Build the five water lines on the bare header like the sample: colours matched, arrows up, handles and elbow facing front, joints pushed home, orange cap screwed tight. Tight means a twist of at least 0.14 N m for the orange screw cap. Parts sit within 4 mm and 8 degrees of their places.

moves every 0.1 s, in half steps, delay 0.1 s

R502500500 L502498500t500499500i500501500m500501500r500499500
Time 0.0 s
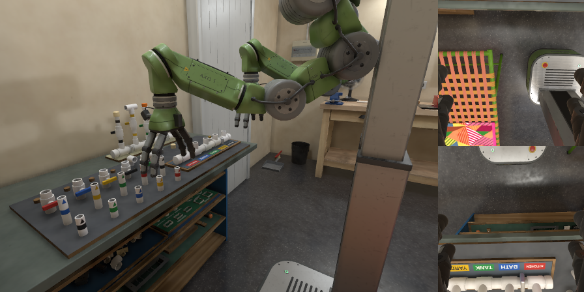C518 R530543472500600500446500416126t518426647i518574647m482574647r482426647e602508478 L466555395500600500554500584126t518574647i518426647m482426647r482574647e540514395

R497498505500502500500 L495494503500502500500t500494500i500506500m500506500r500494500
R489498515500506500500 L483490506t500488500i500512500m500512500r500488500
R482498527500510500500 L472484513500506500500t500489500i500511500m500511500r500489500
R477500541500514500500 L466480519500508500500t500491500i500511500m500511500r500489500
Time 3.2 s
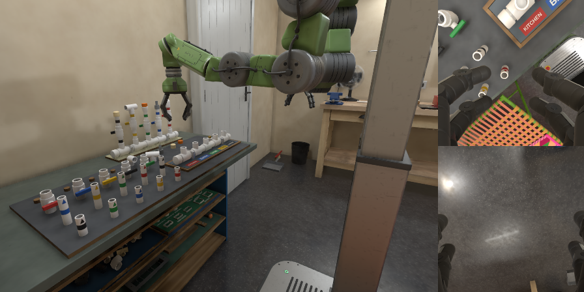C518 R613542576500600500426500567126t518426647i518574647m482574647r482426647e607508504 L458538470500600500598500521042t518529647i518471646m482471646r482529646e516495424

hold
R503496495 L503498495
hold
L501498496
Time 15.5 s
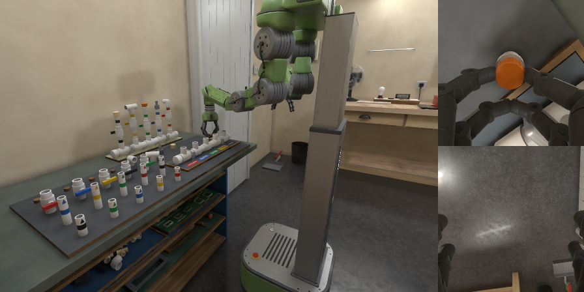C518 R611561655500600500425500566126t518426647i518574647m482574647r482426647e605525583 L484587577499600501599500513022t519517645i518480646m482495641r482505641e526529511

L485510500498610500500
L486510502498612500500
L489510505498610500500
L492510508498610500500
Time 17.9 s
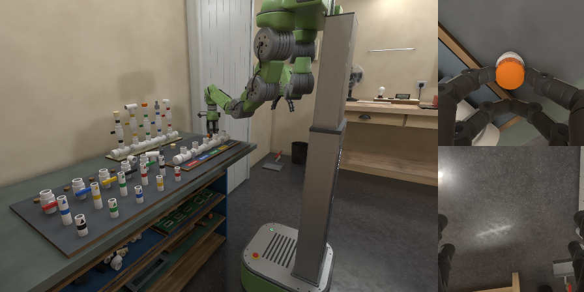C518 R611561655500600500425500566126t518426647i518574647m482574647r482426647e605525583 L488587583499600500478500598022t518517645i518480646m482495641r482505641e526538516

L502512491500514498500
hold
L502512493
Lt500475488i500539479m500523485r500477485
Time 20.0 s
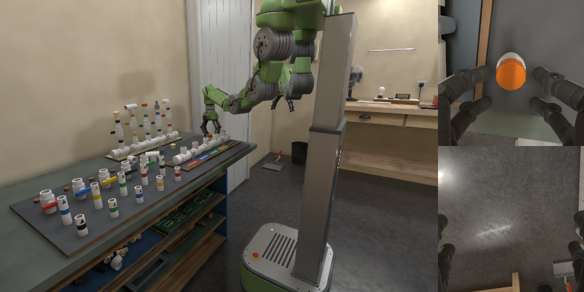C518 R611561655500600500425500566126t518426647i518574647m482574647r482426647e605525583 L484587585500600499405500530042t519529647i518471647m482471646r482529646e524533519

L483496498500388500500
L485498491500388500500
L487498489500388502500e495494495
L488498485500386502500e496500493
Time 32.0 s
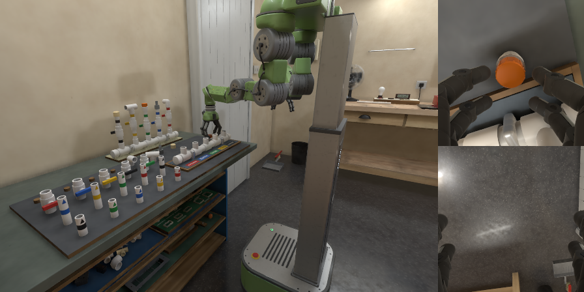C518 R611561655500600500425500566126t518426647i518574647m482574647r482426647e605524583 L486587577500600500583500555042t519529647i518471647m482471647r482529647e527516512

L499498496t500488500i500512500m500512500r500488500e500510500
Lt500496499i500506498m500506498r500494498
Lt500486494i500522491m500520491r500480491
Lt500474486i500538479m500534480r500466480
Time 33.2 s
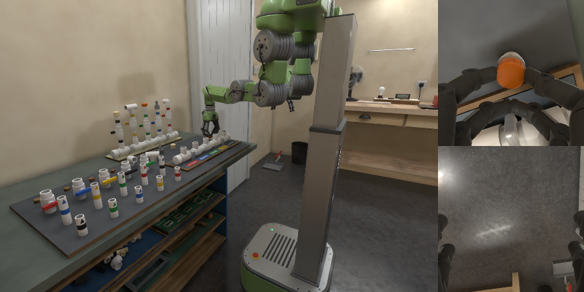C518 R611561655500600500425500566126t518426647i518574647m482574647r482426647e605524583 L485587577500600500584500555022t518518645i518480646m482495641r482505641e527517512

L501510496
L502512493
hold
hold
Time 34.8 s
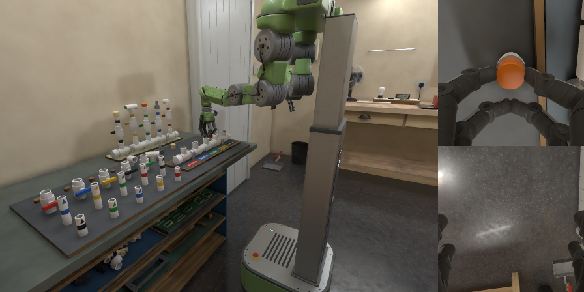C518 R611561655500600500425500566126t518426647i518574647m482574647r482426647e605525583 L480587578500600502569501427022t518518645i518480646m482495641r482505641e524521513

L494512510498614500500i499547470
L497512511498614500500i499547470
L501514512498614500500i499547470
L505514511499614502500i499547470
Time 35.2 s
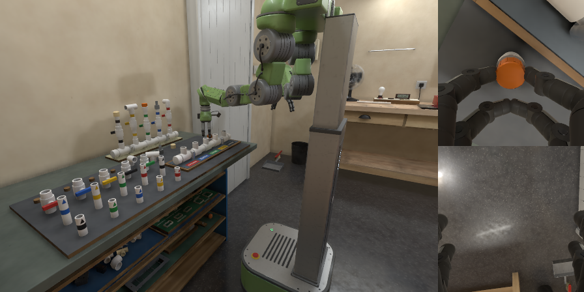C518 R611561655500600500425500566126t518426647i518574647m482574647r482426647e605525583 L478587581501600501495501400022t519518645i518480646m482495641r482505641e522523516

L509512510499614502500i499547470
L511514510499614502500i499547470
L514514507498614500500
L517514504500614500500
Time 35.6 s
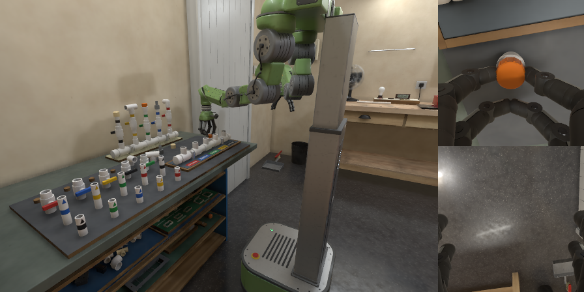C518 R611561655500600500425500566126t518426647i518574647m482574647r482426647e605525583 L480587584500600500431500427022t519518645i518480645m482495641r482505641e521524519

L518514499500616500500
L518514497500614500500
L519514493500614500500
L518514489500614500500
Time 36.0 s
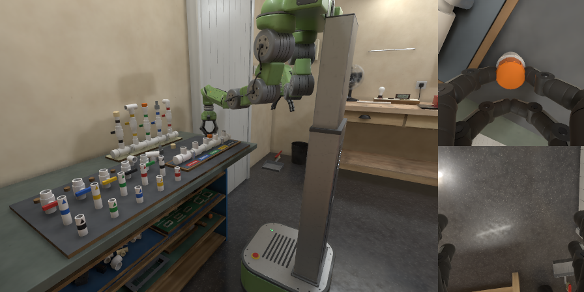C518 R611561655500600500425500566126t518426647i518574647m482574647r482426647e605525583 L483587586500600500400500509022t519518645i518480645m482495641r482505641e523527520

L517514485500614500500
L516514483500614500500
L513514480500614498500
L509514479500612498500
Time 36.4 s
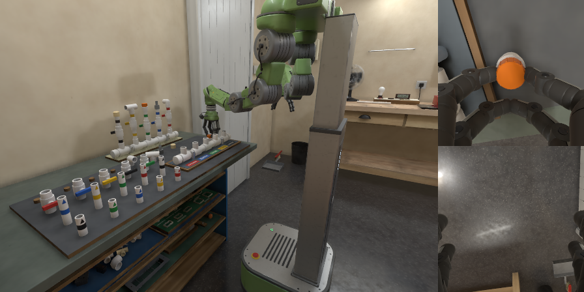C518 R611561655500600500425500566126t518426647i518574647m482574647r482426647e605524583 L486587584499600500438500578022t519518645i518480645m482495641r482505641e525531518

L505514480500592498500
L504514484500568498500
L501514489500538498500
hold
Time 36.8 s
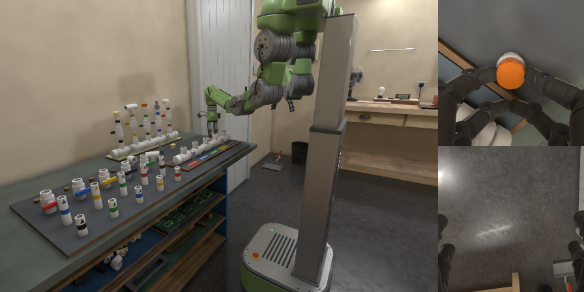C518 R611561655500600500425500566126t518426647i518574647m482574647r482426647e605524583 L487588582499600500488500599022t519518645i518480645m482495641r482505641e527534516

L500514494
hold
L500512494t499475488i499538480m500524485r500476485
L499506496t500491497i500514496m500509496r500491496
L499500496t500501500i500500501m500500501r500500501
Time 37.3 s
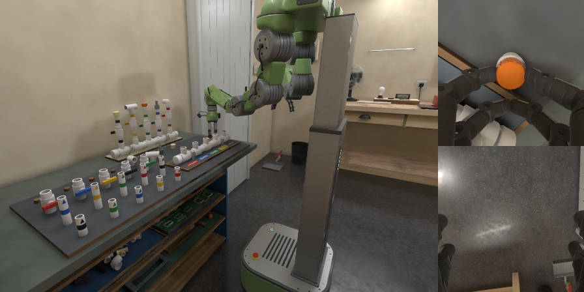C518 R611561655500600500425500566126t518426647i518574647m482574647r482426647e605525583 L488588581499600500494500600022t519518645i518480646m482495641r482505641e527534515

Li500499500m500499500r500501500
Lt500501500i500499500m500499499r500501499
Lt500502500i500499500m500499499r500501499
Lt500506500i500495500m500492501r500508501
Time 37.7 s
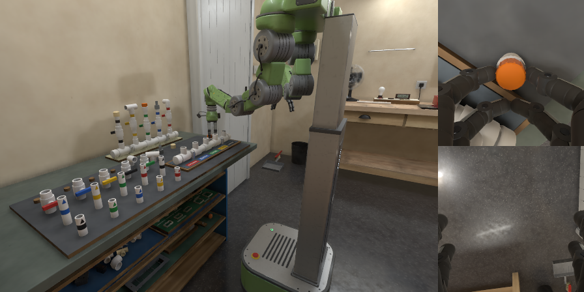C518 R611561655500600500425500566126t518426647i518574647m482574647r482426647e605524583 L487588581500600500494500600027t519521645i518478646m482493642r482507642e527534515

L501498498t500510501i500492500m500484504r500516504
L500498500500496500500t500507501i500494500m500483504r500517504
L499498502500478500500t500502501m500487503r500513503
L499498504500454500500m500492501r500508501
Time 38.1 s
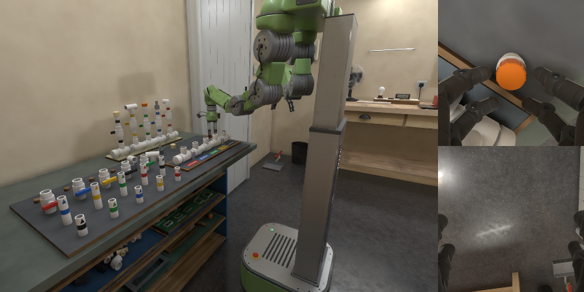C518 R611561655500600500425500566126t518426647i518574647m482574647r482426647e605524583 L487588581500600500491500600043t519530646i518471646m482477645r482523645e526534515

L496498509500424500500m500496501r500504501
L495498512500402500500
L490498511500390500500r500501500
L487498507502388501500m500499500r500501500
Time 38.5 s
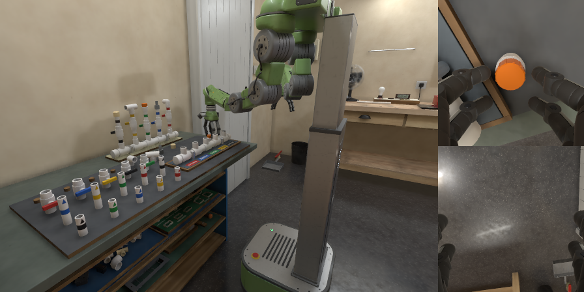C518 R611561655500600500425500566126t518426647i518574647m482574647r482426647e605524583 L486588584500600499438501579042t519529647i518471646m482472647r482528647e525531517

L485498504500388502500
L484498502500388500500
L484498500500386500500
L484500496500386500500
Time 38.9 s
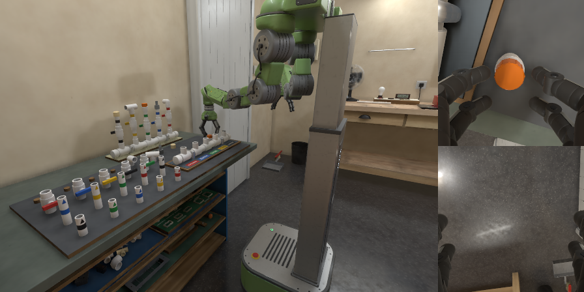C518 R611561655500600500425500566126t518426647i518574647m482574647r482426647e605524583 L483587585500600500402500520042t519529647i518471646m482471647r482529646e523527519

L486498493500388500500
L485498489500388502500
L486498487500388502500
L490498484500388500500
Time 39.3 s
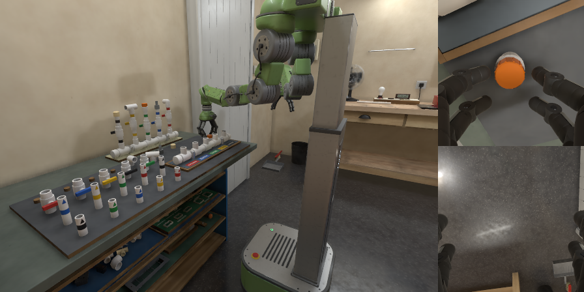C518 R611561655500600500425500566126t518426647i518574647m482574647r482426647e605524583 L480587584500600500424500435042t519529647i518471646m482471647r482529646e522523519

L494498483500388500500
L497498480500388500500
L499498480500388500500
L503498479500388500500
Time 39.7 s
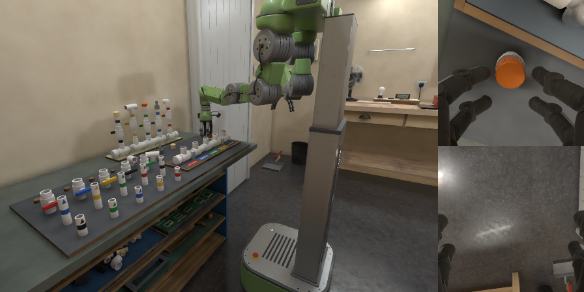C518 R611561655500600500425500566126t518426647i518574647m482574647r482426647e605524583 L478587581500600500494500400042t519529647i518471646m482471647r482529646e522520517

L506498482500388500500
L510498483500388500500
L513498484500388500500
L515498488500388500500
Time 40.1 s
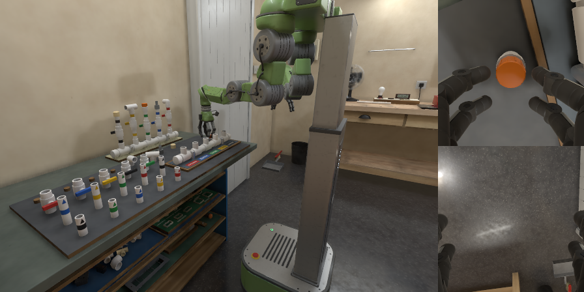C518 R611561655500600500425500566126t518426647i518574647m482574647r482426647e605524583 L480587578500600500568500427042t519529647i518471646m482471647r482529646e523518514

L516500492500388500500
L517500494500388500500
L518498497500388500500
L516498500500392500500
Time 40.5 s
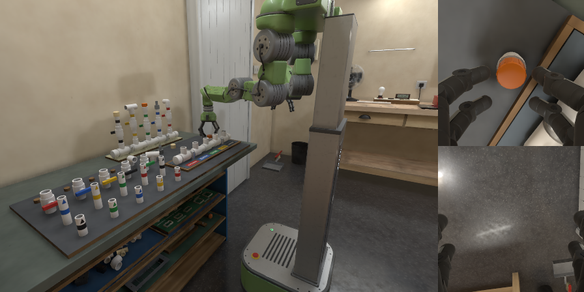C518 R611561655500600500425500566126t518426647i518574647m482574647r482426647e605524583 L483587576500600500600500498042t519529647i518471646m482471647r482529646e525515513

L515498500500410500500
L511498501500434500500
L506498500500464500500
L502498500500486500500
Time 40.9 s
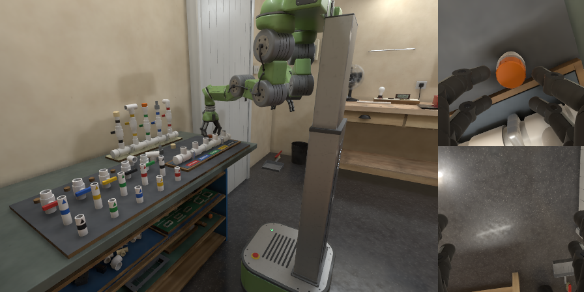C518 R611561655500600500425500566126t518426647i518574647m482574647r482426647e605524583 L486587577500600500585500553042t519529647i518471646m482471647r482529646e526512513

hold
L499500496
hold
hold
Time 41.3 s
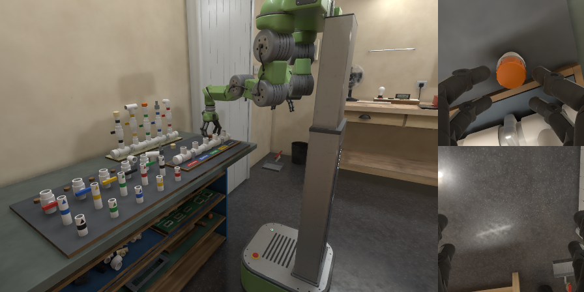C518 R611561655500600500425500566126t518426647i518574647m482574647r482426647e605524583 L485587577500600500583500555042t519529647i518471646m482471647r482529646e526511513

L501498498t499494500i500505500m500505500r500495500e500506500
L501496498t499488500i500511500m500511500r500489500e500510500
L501498498t500488500i500512500m500512500r500488500
Lt500494500i500510500m500506500r500494500
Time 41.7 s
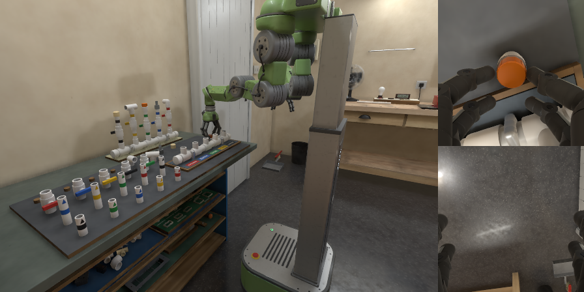C518 R611561655500600500425500566126t518426647i518574647m482574647r482426647e605525583 L485587577500600500583500555027t518520647i518477647m482478647r482522647e526513513

L501500496t500500499i500499500m500505500r500495500
Lt500491497i500511496m500509497r500491497
Lt500478490i500528487m500525488r500475488
L500500498t500469484i500541477m500535478r500465478
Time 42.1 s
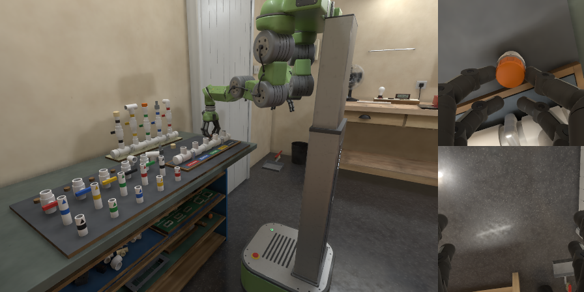C518 R611561655500600500425500566126t518426647i518574647m482574647r482426647e605525583 L486587577500600500583500555024t518519647i518479647m482488645r482512645e527513512

Li500541477m500526483r500474483
Lt500473487i500539479m500522487r500479487
Lt500475487i500538480m500520488r500480488
Lt500475488i500537481m500520489r500481489
L501502498m500519489
L501506496
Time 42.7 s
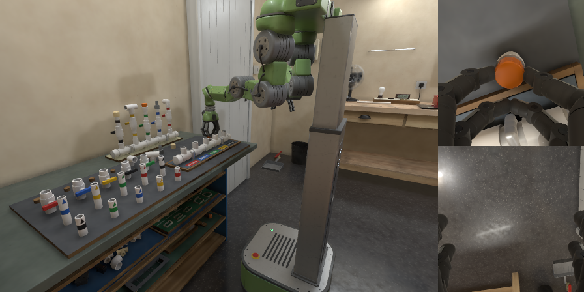C518 R611561655500600500425500566126t518426647i518574647m482574647r482426647e605525583 L485587577500600500583500555022t518517646i518479646m482495641r482505641e526513512

L503510495
L502510493t500476488i500536482
L500510494
L500510494
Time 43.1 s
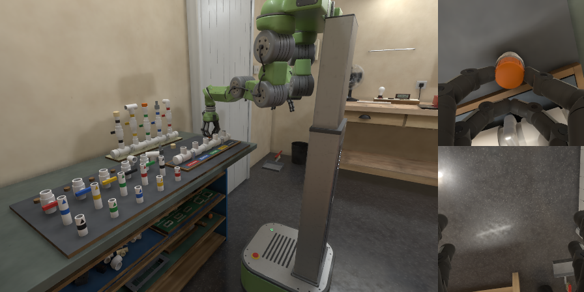C518 R611561655500600500425500566126t518426647i518574647m482574647r482426647e605525583 L486587577499600501583500555022t518517646i518479646m482495641r482505641e527513512

hold
Lt500474487i500537481m500520488r500480488
Lt500470485i500542476m500526484r500475484
L500512494t500467481i500546471m500530479r500471479
L500512494498504499500t500466481i500547470r500470479e498512500
L498512492498520499500t500466480m500530478
L496512491498544499500
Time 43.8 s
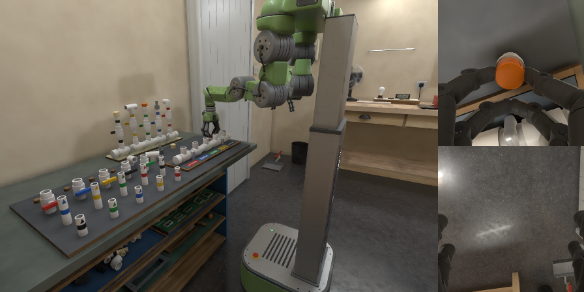C518 R611561655500600500425500566126t518426647i518574647m482574647r482426647e605525583 L486588577499600501584500554022t518517646i518480646m482495641r482505641e527514512

L491512490498572499500
L487512491498594499500
L485512491498606499500
L484512496498608499500
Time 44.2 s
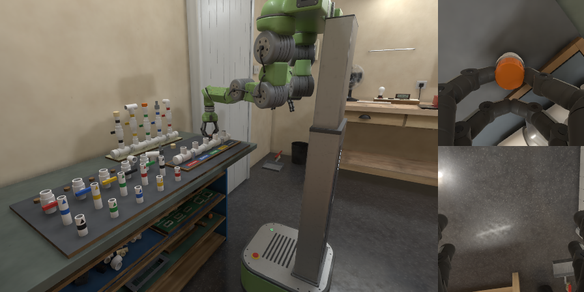C518 R611561655500600500425500566126t518426647i518574647m482574647r482426647e605525583 L484588576499600501599501511022t518517646i518479646m482495641r482505641e526516512

L485512500498608499500
L486512502498608500500
L489512505498608500500
L490512509498608500500
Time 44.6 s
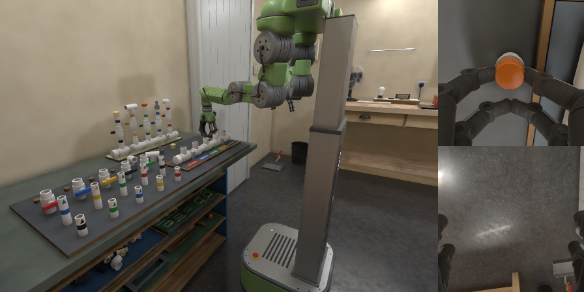C518 R611561655500600500425500566126t518426647i518574647m482574647r482426647e605525583 L480588577500600501580501439022t518517646i518479646m482495641r482505641e524519513

L494512510498608499500
L497512511498608500500
L501512512498608500500
L503512514500608500500
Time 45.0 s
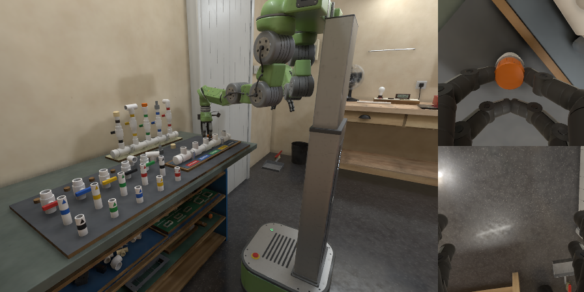C518 R611561655500600500425500566126t518426647i518574647m482574647r482426647e605525583 L478588579500600501525500403022t518517646i518479646m482495641r482505641e522520516

L507514513500608500500
L511512510500608500500
L515512509499608502500
L516514506500608502500
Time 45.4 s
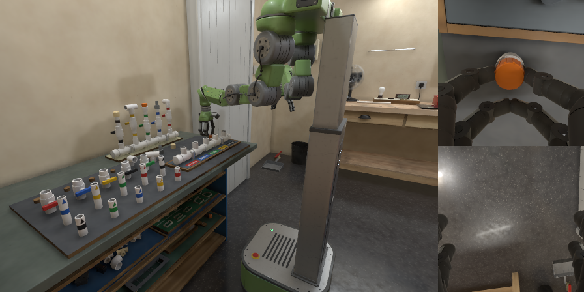C518 R611561655500600500425500566126t518426647i518574647m482574647r482426647e605525583 L479588583501600500443501418022t518517646i518479646m482495641r482505641e521522518

L517514504500608500500
L519514501500608500500
L520514497500608500500
L519514493500604500500
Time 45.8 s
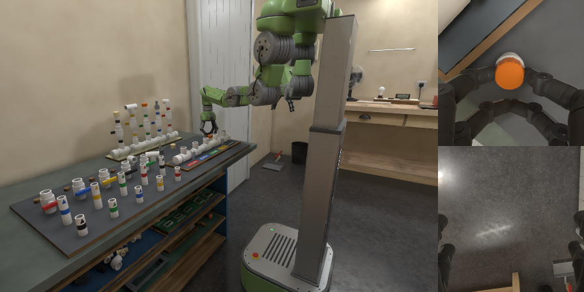C518 R611561655500600500425500566126t518426647i518574647m482574647r482426647e605525583 L482588585500600500402500480022t518517646i518479646m482495641r482505641e522525520

L516514492500588500500
L512514491500564500500
L508514492500536500500
hold
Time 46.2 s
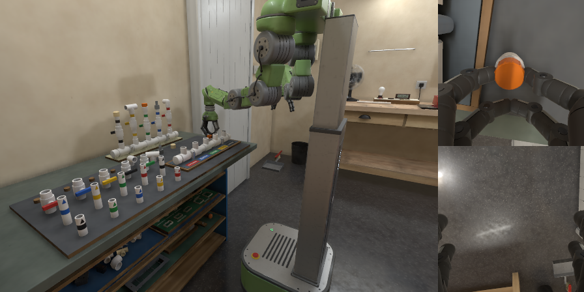C518 R611561655500600500425500566126t518426647i518574647m482574647r482426647e605525583 L485588585500600500408500540022t518517646i518479646m482495641r482505641e524527519

L503514495500504498500
hold
Le501538496
hold
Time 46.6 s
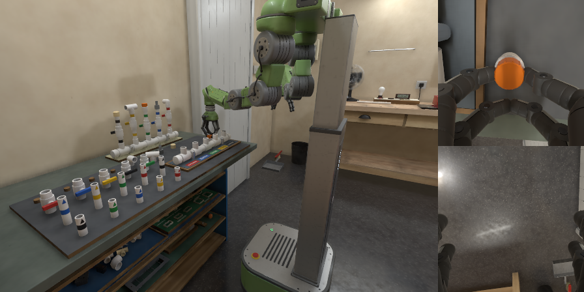C518 R611561655500600500425500566126t518426647i518574647m482574647r482426647e605525583 L485588585499600500411500546022t518517646i518479646m482495641r482505641e524528519

hold
L502518493
L504522491
L506522490501512498500
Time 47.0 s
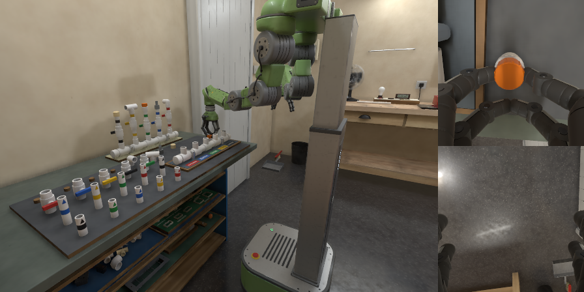C518 R611561655500600500425500566126t518426647i518574647m482574647r482426647e605525583 L485588585499600500411500546022t518517645i518479645m482495641r482505641e524529519

L506522490500524498500
L508522490500530498500
L508522490500530498500
L508522490501530498500
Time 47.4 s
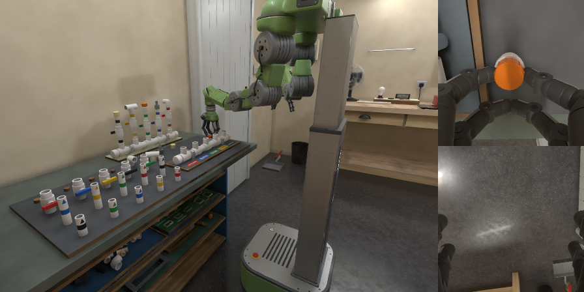C518 R611561655500600500425500566126t518426647i518574647m482574647r482426647e605525583 L485588584499600500419499559022t518517645i518479645m482495641r482505641e525529518

L505522488500528498500
L506522490500518498500
hold
hold
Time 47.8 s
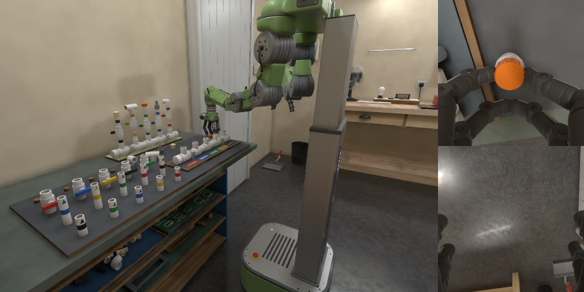C518 R611561655500600500425500566126t518426647i518574647m482574647r482426647e605525583 L486588584498600500429499570022t518517645i518479645m482495641r482505641e525530518

L500510494501502496500t500468483i500545474m500527481r500472481
L499500496t500472486i500540479m500523486r500477486
L499488496t500475488i500536482m500519489r500481489
L499476496t500477490i500534484m500517491r500483491
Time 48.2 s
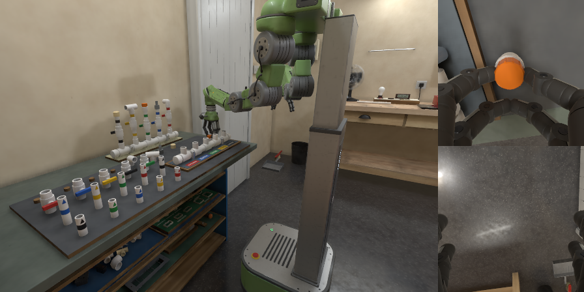C518 R611561655500600500425500566126t518426647i518574647m482574647r482426647e605525583 L486588584500600500430500571022t518517646i518479646m482495641r482505641e525530518

L501468498t500478490i500532485m500515492r500485492
L501472498t500479491i500530487m500513493r500486493
L503484497t500480491i500529487r500487493
Lt500480492i500528488m500512494r500488494
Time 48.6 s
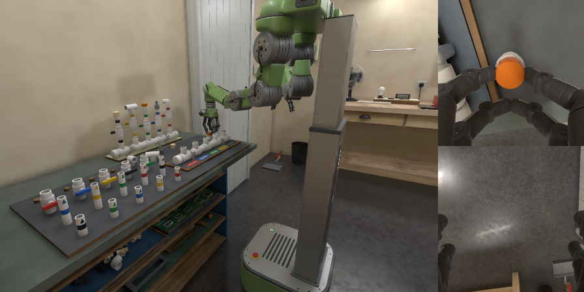C518 R611561655500600500425500566126t518426647i518574647m482574647r482426647e605525583 L486583584500600500430500571023t518518646i518479646m482495642r482505642e525528517

Lm500511494r500489494
L500498498t500481492i500527489
Lr500489495
Li500526489m500511495
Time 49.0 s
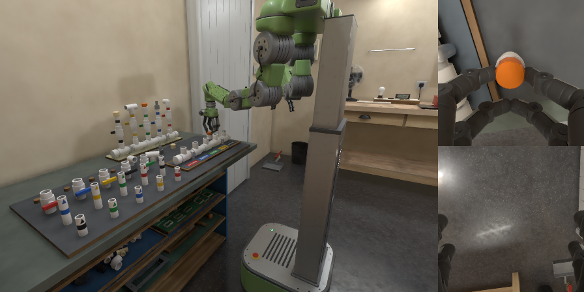C518 R611561655500600500425500566126t518426647i518574647m482574647r482426647e605525583 L486582584500600500430500571023t518518646i518479646m482494642r482505642e525528518

Lr500490495 B500501500
Lt500481492m500510495 B500503500
B500505500
L499500496 B500506500
B500508500
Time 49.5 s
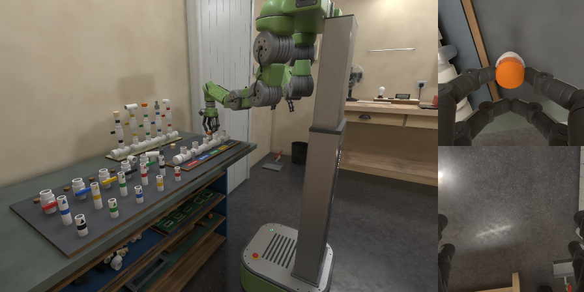C518 R611561655500600500425500566126t518426647i518574647m482574647r482426647e605525582 L486582583500600500430500571023t518518646i518479646m482494642r482506642e524528517

B500509500
B500510500
B500510500
B500510500
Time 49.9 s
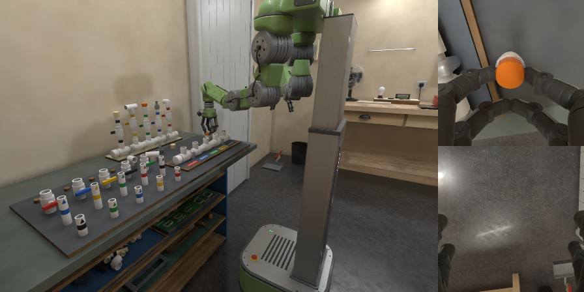C518 R609561652500600500425500566126t518426647i518574647m482574647r482426647e603525579 L483582580500600500430500571023t518518646i518479646m482494642r482506642e523528514

B500511500
B500511500
B500511499
B500510499
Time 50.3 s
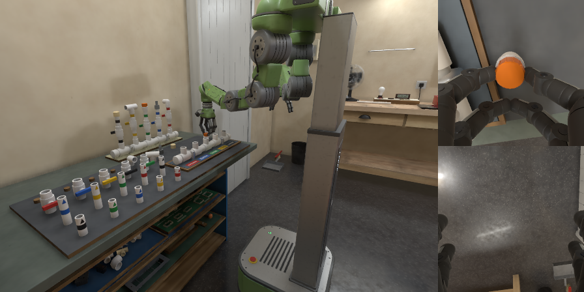C518 R606561648500600500425500566126t518426647i518574647m482574647r482426647e600525575 L481582576500600500430500571023t518518646i518479646m482494642r482506642e520528510

B500509500
B500508500
B500507500
B500506500
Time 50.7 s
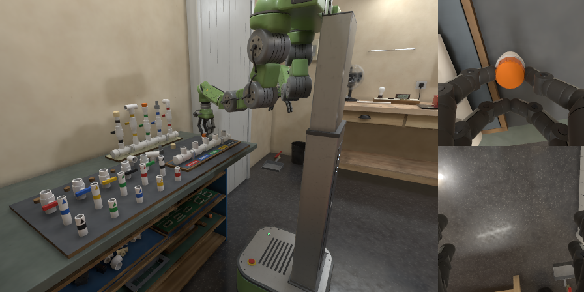C518 R604561644500600500425500567126t518426647i518574647m482574647r482426647e599525572 L479582573500600500430500571023t518518646i518479646m482494642r482506642e518528507

B500505500
hold
hold
hold
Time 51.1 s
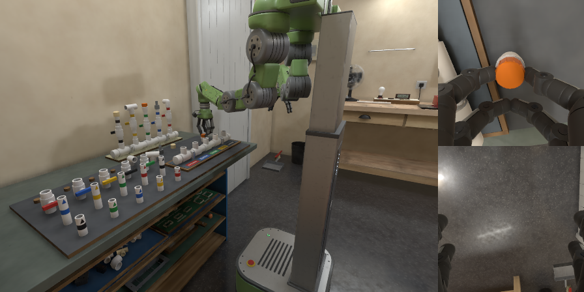C518 R603561643500600500425500567126t518426647i518574647m482574647r482426647e597525570 L478582571500600500430500571023t518518646i518479646m482494642r482506642e517528505

hold
hold
hold
hold
